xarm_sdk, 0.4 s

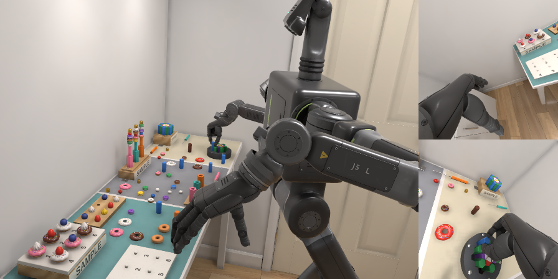R 151 -731 867, 2 1 -100, 65 -76 1, 5, tips 15 32 124, 16 59 126, 7 45 63, -10 43 56, -22 42 50. L 276 439 1113, 0 0 -100, -100 0 0, 96, tips 15 12 123, 21 -106 124, 4 -106 125, -13 -107 122, -28 -104 102. Base. Camera 353 1010 1503, -10 -94 -33, -99 8 7
right.set_servo_cartesian([150.7, -730.6, 867.1, 179.7, -0.9, 40.7])
right.set_gripper_position(43)
right.move_thumb(14.8, 32.0, 124.1)
right.move_index(15.7, 58.8, 125.7)
right.move_middle(6.6, 45.0, 62.6)
right.move_ring(-10.0, 43.3, 55.8)
right.move_little(-21.8, 41.8, 50.5)
left.set_servo_cartesian([275.8, 438.6, 1112.9, -180.0, 0.1, -90.0])
left.set_gripper_position(850)
left.move_thumb(15.0, 12.0, 123.1)
left.move_index(21.1, -105.7, 124.2)
left.move_middle(4.0, -106.2, 125.3)
left.move_ring(-12.6, -106.9, 121.5)
left.move_little(-28.1, -104.4, 102.2)
base.move(0.0, 0.0, 0.0)

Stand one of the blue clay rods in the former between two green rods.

right.set_servo_cartesian([150.7, -730.7, 867.3, 179.7, -0.9, 40.7])
right.set_gripper_position(83)
right.move_thumb(14.9, 29.4, 124.2)
right.move_index(15.8, 61.2, 125.9)
right.move_middle(6.6, 45.0, 62.5)
right.move_ring(-10.2, 43.6, 55.6)
right.move_little(-21.4, 41.9, 50.5)
left.set_servo_cartesian([276.1, 438.6, 1112.8, -180.0, 0.0, -90.0])
